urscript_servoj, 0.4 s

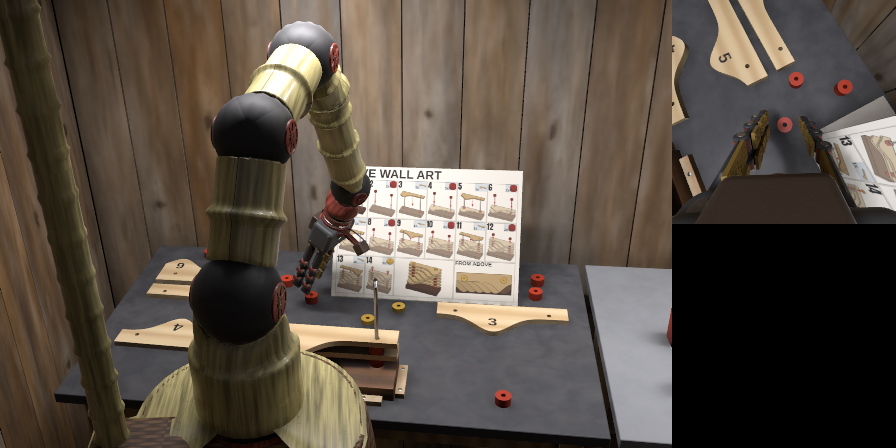R joints 17 29 39 82 50 31 -115, 654 -74 69, 25 34 -91, 81 -59 0, 49. Torso joints 289. Camera -888 -145 1015, 88 1 -47, -2 -100 -4
servoj([0.2966, 0.5112, 0.6755, 1.4297, 0.8781, 0.5482, -2.0083])
rq_move(161)
set_torso([0.289])

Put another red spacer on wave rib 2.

servoj([0.2957, 0.5393, 0.6937, 1.4028, 0.9029, 0.5356, -2.0363])
